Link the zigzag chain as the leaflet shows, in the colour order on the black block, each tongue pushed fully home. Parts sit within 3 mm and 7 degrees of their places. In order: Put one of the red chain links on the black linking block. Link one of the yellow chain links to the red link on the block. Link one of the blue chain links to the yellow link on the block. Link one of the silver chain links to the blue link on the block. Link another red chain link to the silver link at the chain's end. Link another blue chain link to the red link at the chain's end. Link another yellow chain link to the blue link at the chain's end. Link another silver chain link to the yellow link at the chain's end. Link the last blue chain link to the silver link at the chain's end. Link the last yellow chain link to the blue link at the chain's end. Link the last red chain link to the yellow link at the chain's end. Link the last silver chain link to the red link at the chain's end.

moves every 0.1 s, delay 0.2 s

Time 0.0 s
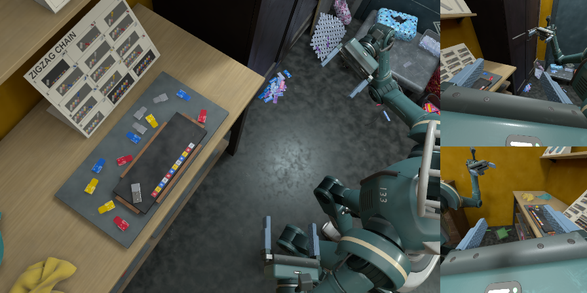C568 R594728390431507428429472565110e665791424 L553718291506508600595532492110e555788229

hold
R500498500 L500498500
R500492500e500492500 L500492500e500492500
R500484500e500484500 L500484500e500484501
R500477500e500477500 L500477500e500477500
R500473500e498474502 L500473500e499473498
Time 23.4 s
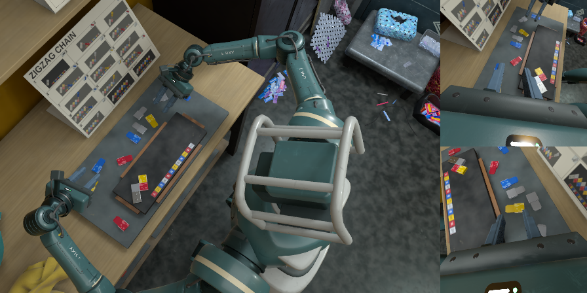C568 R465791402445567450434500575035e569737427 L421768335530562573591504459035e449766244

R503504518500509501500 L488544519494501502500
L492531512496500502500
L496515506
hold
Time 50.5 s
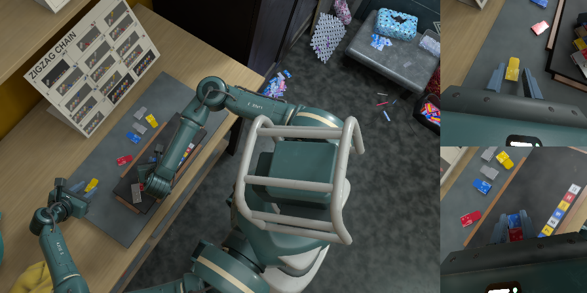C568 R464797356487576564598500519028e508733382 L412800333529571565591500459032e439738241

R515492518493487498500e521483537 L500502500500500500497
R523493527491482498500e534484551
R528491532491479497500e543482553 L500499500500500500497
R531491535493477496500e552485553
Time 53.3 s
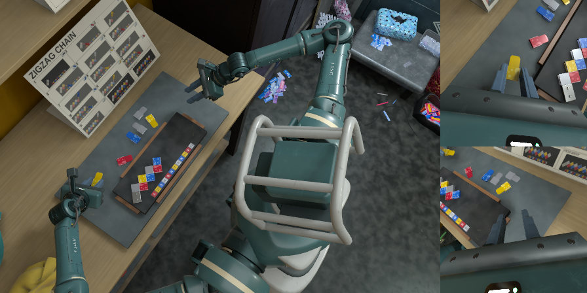C568 R487784406430569483476500597032e596722426 L420793336510578562599500485025e439725236

R472506496500487500500 L522497507495480499500e500482514
R471505496500486500500 L523497507496479499500e498496513
R468507496500485499500 L526497509496475499500e496512514
R464508495501483499500 L529497511497472499500e495519521
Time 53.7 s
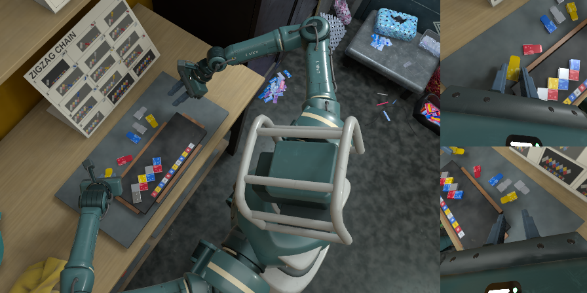C568 R474786404435569468456500590032e580724428 L430791339493583556599500514025e439713241

R461511495501481499500 L532498512498468499500
R457511495501480500500 L536497514500465499500
R460512495501481500500 L540499515501462500500
R469511496501485500500 L542501514502460502500e511510574
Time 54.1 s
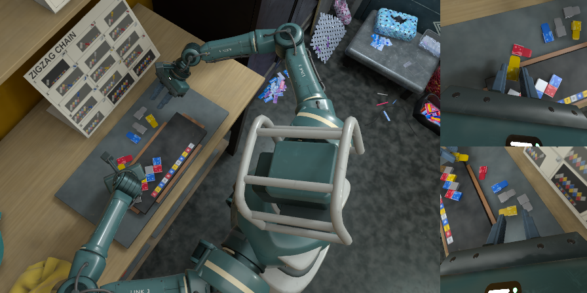C568 R459789401446570454435500576032e561730426 L442790344474586545586500550025e437719251

R481508498501490500500 L542502514503460504500e520509579
R492504500 L542503514503460506500e530509580
L541504513503461508500e539512577
Re500499501 L540506513502462511500e551503574
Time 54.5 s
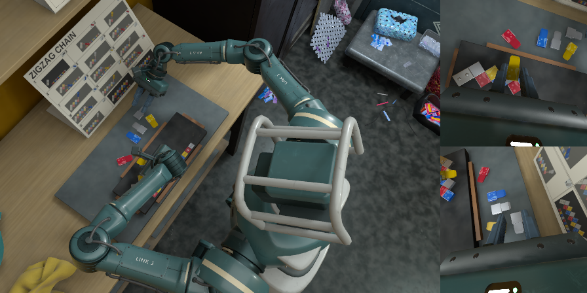C568 R446794399458571443420500559032e541737417 L459790350452584526547500588025e441723280

R500500501500500500500 L534507512501467512500e553498563
L525506509501475510500e543503543
L516505504500485506500e528507524
L507503501500493503500e512505510
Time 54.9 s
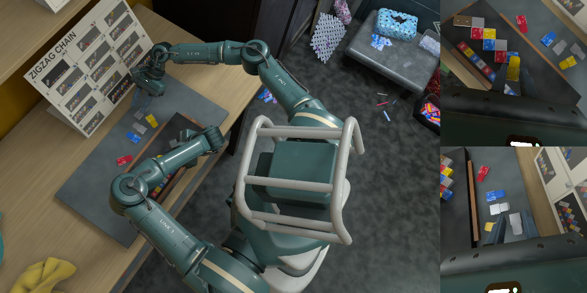C568 R445794399459571443419500559032e540737417 L473792355435576500500501600025e459725310

hold
hold
hold
R500500500 L498506499500502499500
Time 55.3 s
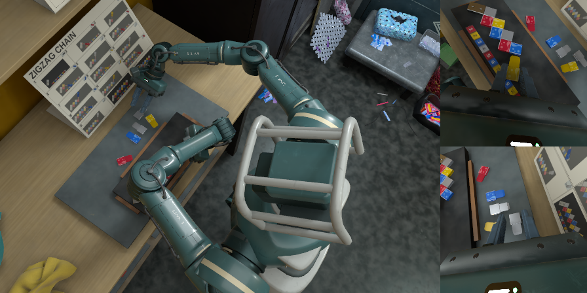C568 R445794399459571443419500559032e540737417 L479794357430571486480500598025e466727317

L496511497500503498500
L496511497
L497507499
hold
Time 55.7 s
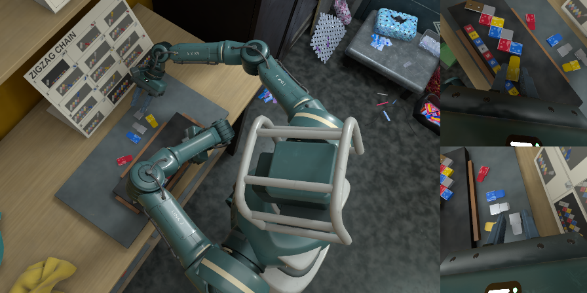C568 R445794399459571443419500559032e540737417 L478795357431571487482500598025e465727316

hold
L497501500
L494501500
L491500499
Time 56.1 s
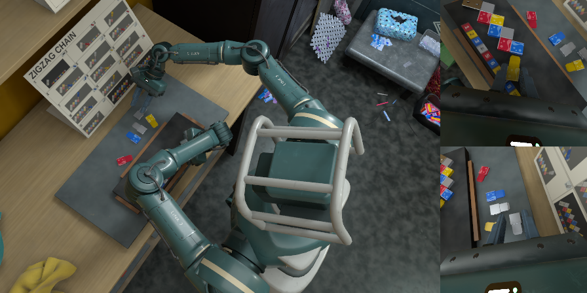C568 R445794399459571443419500559032e540737417 L477797356431572488483500599025e465728315

L490500498
L488500498
L488500499500499500500
L489500499
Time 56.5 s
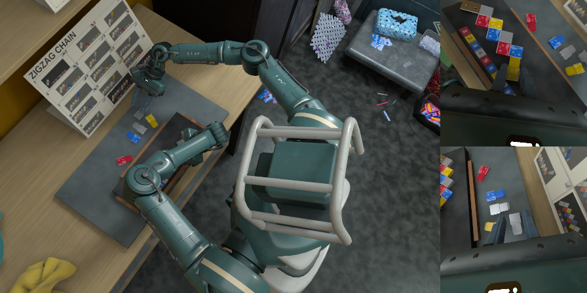C568 R445794399459571443419500559032e540737417 L474798356431572488483500599025e463727314

L491500499
hold
hold
hold
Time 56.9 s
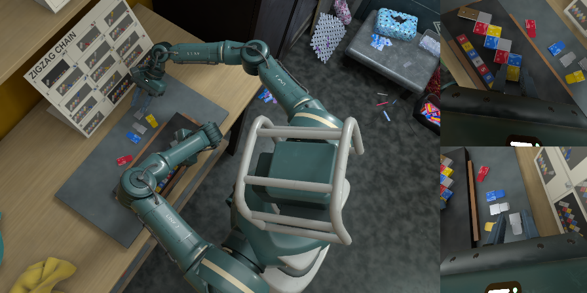C568 R445794399459571443419500559032e540737417 L470798355432572488482500598025e461727312

L500500500
R499501499 L500500500500500500510
R497508495
R494515490500499500500 L500499500
R494518491 L500493500
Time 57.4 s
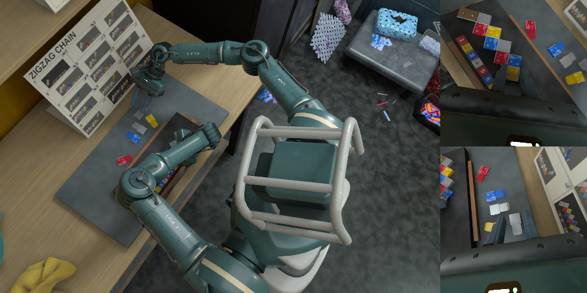C568 R445794399459571443419500559032e540737417 L469798355432572488482500598029e461727312

R496515495500499500500 L499488499500500499500
R499511498 L494488491501505496500
R500507499500500500497 L487492482501512492500
L481493473500518490500
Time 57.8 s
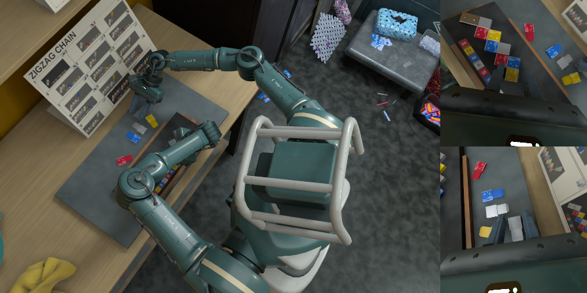C568 R443801396460571442418500557032e537741414 L469794355432573488483500599035e460725311

R500502499500500500497 L479493467499521489500
L477492463499522491500
R500500500500500500497 L475491461499523493500
L473491459498524496500e478482421
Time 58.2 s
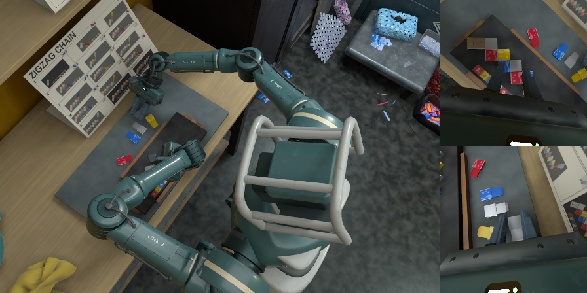C568 R443802396459571442418500558026e537742414 L461791343443582506510500600035e447718293

L473491458499525498500e488484417
L473491458500525501500e496490410
L473491458502524504500e507498406
L474490459504523506500e519506402
